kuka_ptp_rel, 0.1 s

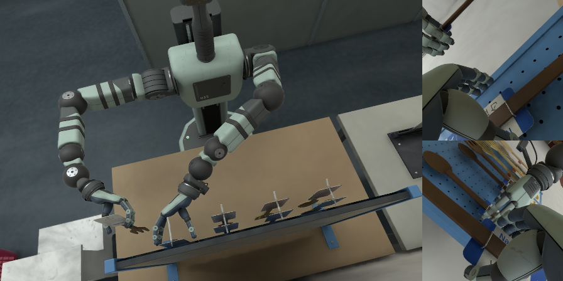R joints 160 79 30 97 9 -30 -166, 578 -367 307, 99 5 -14, -4 100 1, 45, tips 13 8 104, 18 68 105, 3 62 104, -10 64 102. L joints 121 -9 65 67 12 21 -128, 643 -217 302, 99 -6 -13, 6 100 0, 81, tips 12 9 103, 18 -87 104, 3 -89 105, -10 -89 102. Torso joints 621. Base. Camera 722 -81 1044, -42 3 -91, 22 97 -7

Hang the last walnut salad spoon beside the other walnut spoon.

R: GRIP(30.0)
L: PTP_REL {A1 -0.55, A2 -0.52, A3 -0.54, A4 -1.99, A5 -0.62, A6 -1.25, A7 -0.32}
L: GRIP(69.6)
